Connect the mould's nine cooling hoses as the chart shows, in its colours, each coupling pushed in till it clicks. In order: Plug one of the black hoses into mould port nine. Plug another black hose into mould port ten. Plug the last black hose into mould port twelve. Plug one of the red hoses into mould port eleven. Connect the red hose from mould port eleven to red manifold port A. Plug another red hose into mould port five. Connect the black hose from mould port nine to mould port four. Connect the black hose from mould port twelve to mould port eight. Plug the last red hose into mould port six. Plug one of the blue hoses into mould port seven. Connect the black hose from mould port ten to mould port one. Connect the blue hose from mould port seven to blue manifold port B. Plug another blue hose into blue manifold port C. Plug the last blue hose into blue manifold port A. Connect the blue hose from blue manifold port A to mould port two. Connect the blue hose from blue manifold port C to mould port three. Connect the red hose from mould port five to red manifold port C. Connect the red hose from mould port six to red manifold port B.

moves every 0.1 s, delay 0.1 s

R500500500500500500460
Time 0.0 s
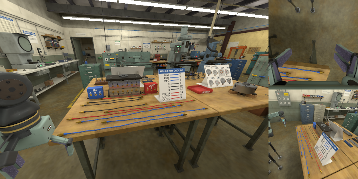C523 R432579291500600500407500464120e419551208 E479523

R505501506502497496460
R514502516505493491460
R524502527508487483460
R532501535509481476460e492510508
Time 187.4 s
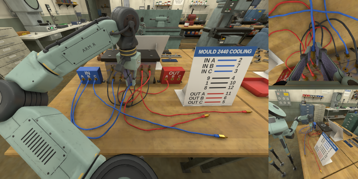C541 R494567341505599512408501539013e424543286 E486541

R470494529500481501500
R472495529500482500500
R475499530501485500500
R481504530501488501500e506497507
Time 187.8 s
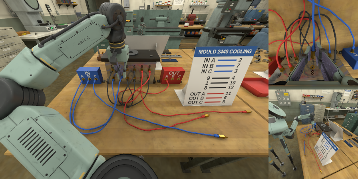C541 R481565354502599512401501512013e425541285 E486541

R489509527501493501500e506499509
R496512521
R500509512501500500500
R501503504
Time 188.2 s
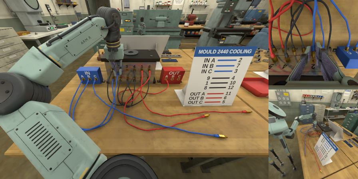C541 R476568365500599513400500500013e427542289 E486541

R501499500500500500500
hold
hold
R500501504
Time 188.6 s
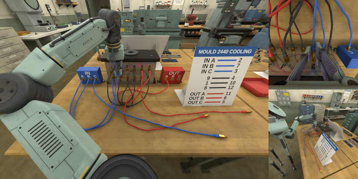C541 R476569366500599513400500500013e427542290 E486541

R500501508500499500500
R500501509
R500500509
R500500509
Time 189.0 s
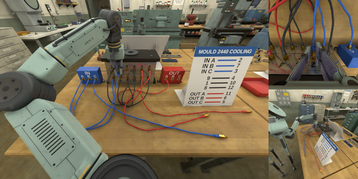C541 R476569369500599513400500499013e428542292 E486541

R500500510
R500500511
R500500510
R500501512
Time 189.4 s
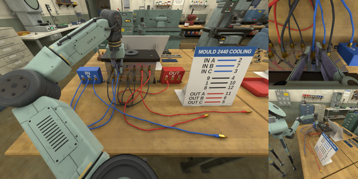C541 R476569372500599511400500499013e430542295 E486541

R500501513
R500501509
hold
R500501504
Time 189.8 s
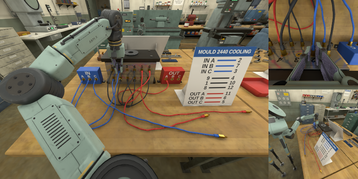C541 R476569374500599511400500499013e432542297 E486541

R500501501
R500501500e497498494
R500501499
hold
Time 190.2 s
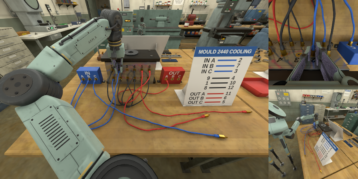C541 R476569373500599512400500499013e431542295 E486541

hold
R500500499499500500510
R500500499499500500509
hold
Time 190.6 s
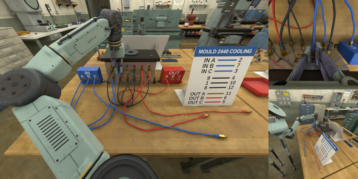C541 R476569373500599513400500499014e431542294 E486541

hold
hold
hold
R500502500497500500500
R500503500493501500500
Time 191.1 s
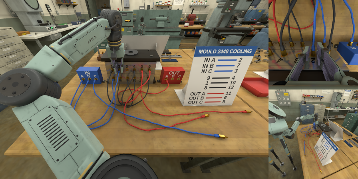C541 R476569373500599512400500499022e431542294 E486541

R500503500491501500500
R500502500491500500500
hold
hold
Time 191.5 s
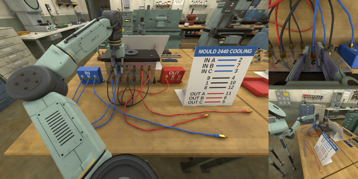C541 R476570373500600501400500499022e434542299 E486541

hold
R500500500500500500478
hold
hold
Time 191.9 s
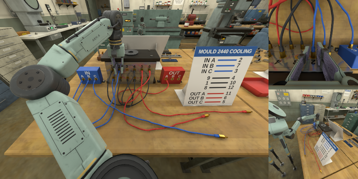C541 R476570373500600500400500499020e435542300 E486541

hold
hold
hold
hold
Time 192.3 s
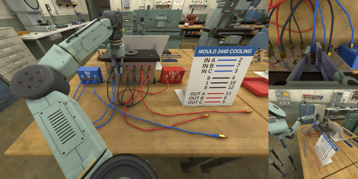C541 R476570373500600500400500499013e435542300 E486541

hold
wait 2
R500500503
R500500506
R500500509
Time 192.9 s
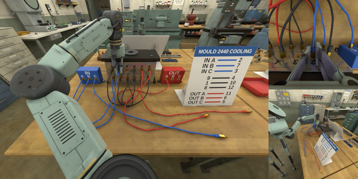C541 R476570373500600499400500499012e435542300 E486541

R500500511
R500501511
hold
hold
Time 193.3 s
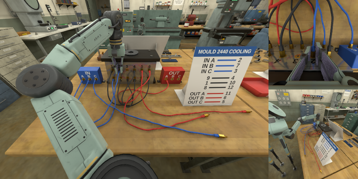C541 R476570374500600498400500499013e436542302 E486541

R500501505
R500501502
R500501499
R500500498
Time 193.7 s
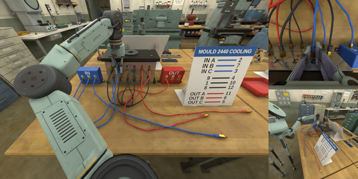C541 R476570373500600499400500499012e435542301 E486541

hold
hold
R500500498500501500510
hold
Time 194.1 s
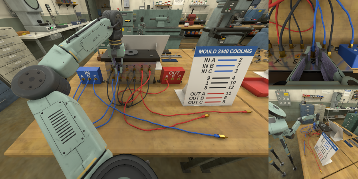C541 R476570373500600500400500499013e435542300 E486541

hold
hold
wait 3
R500500501500500500477
hold
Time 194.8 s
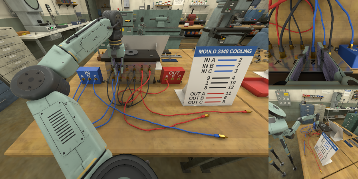C541 R476570373500600500400500500023e435542300 E486541

hold
hold
hold
hold
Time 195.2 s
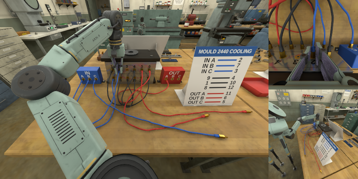C541 R476570373500600500400500500013e435542300 E486541

hold
hold
R500499503e503496501
R500499507
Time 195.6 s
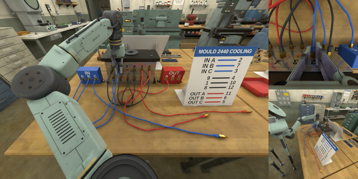C541 R476570373500600500400500500012e435542300 E486541

R500500510
R500500512
hold
R500500511502500500500
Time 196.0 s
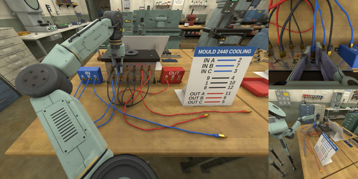C541 R476570374500600498400500500013e436542302 E486541

hold
hold
R500500506
R500500501
R500500499
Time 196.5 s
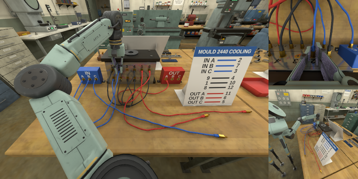C541 R476570374500600498400500500012e436542301 E486541

R500500498
hold
hold
R500500498500500500510
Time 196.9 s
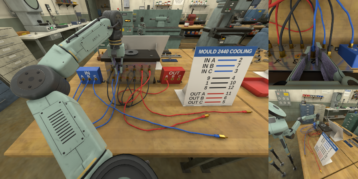C541 R476570373500600500400500500012e435542300 E486541

hold
hold
hold
R500500500
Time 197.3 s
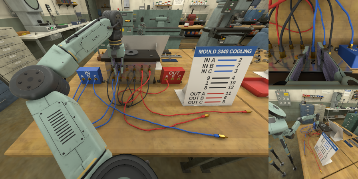C541 R476570373500600500400500499023e435542299 E486541

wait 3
R501500501500500500477
hold
R500500500
hold
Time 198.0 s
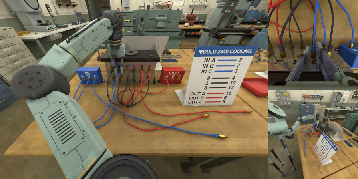C541 R476570373500600500400500500015e435542300 E486541

hold
hold
hold
hold
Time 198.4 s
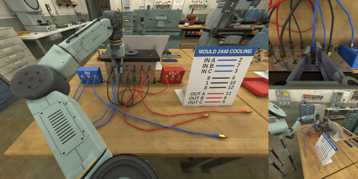C541 R476570373500600500400500499013e435542300 E486541

R500499504
R500499507
R500500510
R500500512
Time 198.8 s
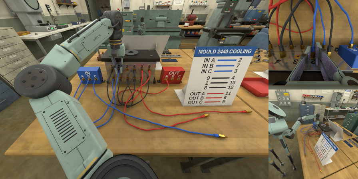C541 R476570374500600498400500500012e436542301 E486541

R500500512
hold
hold
R500500506
R500500501
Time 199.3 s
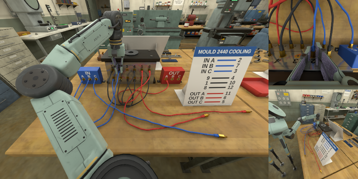C541 R476570374500600498400500499012e436543302 E486541

R500500499e498496495
R500500498
hold
hold
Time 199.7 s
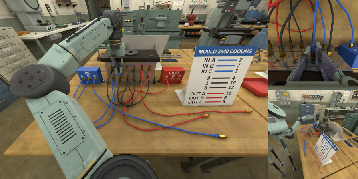C541 R476570373500600500400500499012e435541299 E486541

R500499498499500500510
hold
hold
hold
